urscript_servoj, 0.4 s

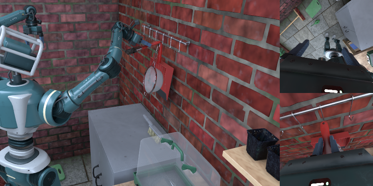R joints 144 41 -117 67 66 -84 -123, 586 -458 1508, 63 -62 -46, -70 -72 0, 23. L joints 165 26 -138 72 -31 110 -152, 386 229 1460, 0 0 -100, 0 -100 0, 110. Torso joints 501. Camera -785 -998 1844, 84 36 -41, 40 -91 3
servoj([2.5093, 0.7218, -2.0458, 1.1757, 1.1576, -1.4624, -2.1384]) # right
rq_move(202) # right
servoj([2.8750, 0.4473, -2.4022, 1.2593, -0.5444, 1.9275, -2.6459]) # left
rq_move(0) # left
set_torso([0.501])

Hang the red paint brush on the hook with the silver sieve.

servoj([2.5183, 0.7855, -2.0848, 1.3348, 1.0196, -1.4189, -2.0161]) # right
rq_move(254) # right
